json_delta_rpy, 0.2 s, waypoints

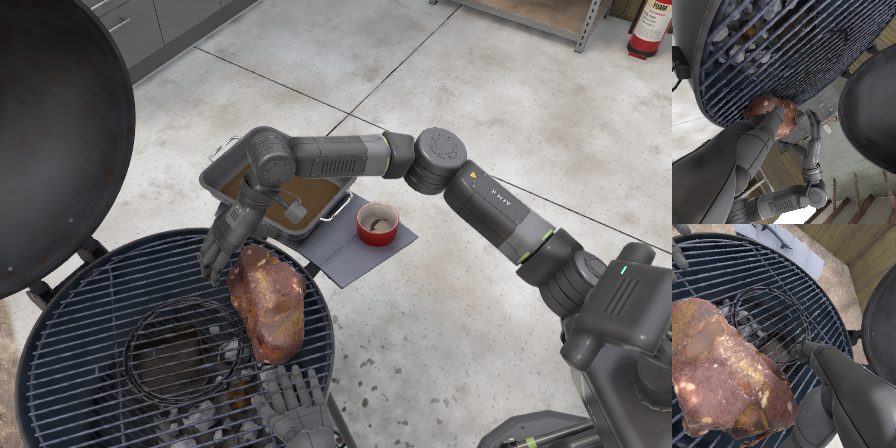R 664 -412 97, -14 -7 -99, 91 39 -16, 96, tips 15 -28 114, 21 122 114, 4 123 115, -13 122 112, -29 119 91. L 637 -146 174, 12 -82 55, -9 55 83, 29, tips 55 -104 74, 27 -141 100, 5 -153 102, -18 -145 97, -39 -121 88. Camera 627 254 971, -12 -63 -77, -98 18 0

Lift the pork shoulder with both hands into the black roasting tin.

{"right": {"position": {"x": -0.7, "y": 0.4, "z": -32.6}, "rotation": {"roll": 0.1, "pitch": 0.0, "yaw": 0.0}, "thumb": {"thumb_x": 0.0, "thumb_y": 3.0, "thumb_z": 1.0}, "index": {"index_x": 0.0, "index_y": -3.0, "index_z": 2.0}, "middle": {"middle_x": 0.0, "middle_y": -3.0, "middle_z": 2.0}, "ring": {"ring_x": 0.0, "ring_y": -4.0, "ring_z": 2.0}, "little": {"little_x": 0.0, "little_y": -3.0, "little_z": 3.0}}, "left": {"position": {"x": -0.3, "y": -2.6, "z": -12.2}, "rotation": {"roll": -0.4, "pitch": 0.1, "yaw": 0.0}, "thumb": {"thumb_x": 0.1, "thumb_y": 0.0, "thumb_z": 0.0}, "index": {"index_x": 0.4, "index_y": -2.3, "index_z": -3.1}, "ring": {"ring_x": -0.2, "ring_y": 0.5, "ring_z": 0.2}, "little": {"little_x": -0.4, "little_y": -2.2, "little_z": -3.2}}}
